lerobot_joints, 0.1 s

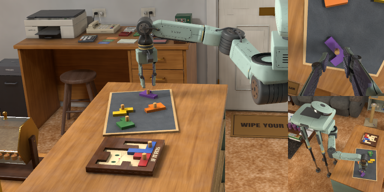R joints 72 101 -82 78 -81 100 -106, 724 -311 76, 0 0 -100, 92 40 0, 34. Torso joints 619. Base. Camera 290 1565 757, 22 -91 -36, -97 -21 -6
{"j1.pos": 71.6, "j2.pos": 101.3, "j3.pos": -81.9, "j4.pos": 77.8, "j5.pos": -80.7, "j6.pos": 100.3, "j7.pos": -105.9, "grip.pos": 29, "t1.pos": 618.6, "forward.pos": 0.0, "left.pos": 0.0, "turn_left.pos": 0.0}

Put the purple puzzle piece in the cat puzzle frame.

{"j1.pos": 71.6, "j2.pos": 100.7, "j3.pos": -82.5, "j4.pos": 78.3, "j5.pos": -81.2, "j6.pos": 99.6, "j7.pos": -105.6, "grip.pos": 29, "t1.pos": 618.6, "forward.pos": -0.1, "left.pos": -0.2, "turn_left.pos": 0.0}
